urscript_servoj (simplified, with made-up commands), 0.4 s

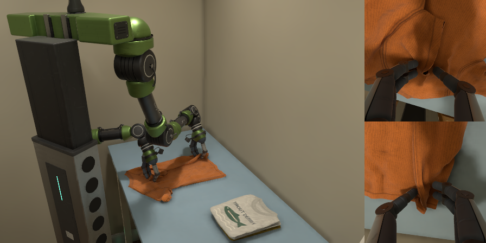R joints -10 18 74 -37 -108 -69, 544 -204 830, 0 0 -100, 30 95 0, 29, tips 0 -24 146, 12 22 147, -12 22 147. L joints -57 -9 105 31 -70 127, 239 -116 828, 0 0 -100, -27 -96 0, 29, tips 0 24 145, 12 -22 147, -12 -22 147. Torso joints 688. Base. Camera -771 -1006 1693, 76 52 -39, 56 -83 -3
right: servoj([-0.1726, 0.3058, 1.2887, -0.6437, -1.8924, -1.2067])
right: rq_move(197)
right: set_thumb([0.000, -0.024, 0.146])
right: set_index([0.012, 0.022, 0.147])
right: set_middle([-0.012, 0.022, 0.147])
left: servoj([-0.9918, -0.1634, 1.8380, 0.5360, -1.2191, 2.2176])
left: rq_move(196)
left: set_thumb([0.000, 0.024, 0.145])
left: set_index([0.012, -0.022, 0.147])
left: set_middle([-0.012, -0.022, 0.147])
set_torso([0.688])
set_base([0.000, 0.000, 0.0000])

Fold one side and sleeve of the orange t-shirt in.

right: servoj([-0.1493, 0.2855, 1.3186, -0.6514, -1.8859, -1.2317])
right: rq_move(195)
right: set_thumb([0.000, -0.025, 0.146])
right: set_index([0.012, 0.023, 0.147])
right: set_middle([-0.012, 0.023, 0.147])
left: servoj([-1.0164, -0.1472, 1.8196, 0.5349, -1.2019, 2.2380])
left: rq_move(194)
left: set_thumb([0.000, 0.024, 0.146])
left: set_index([0.012, -0.023, 0.147])
left: set_middle([-0.012, -0.023, 0.146])
set_base([0.000, 0.000, -0.0001])
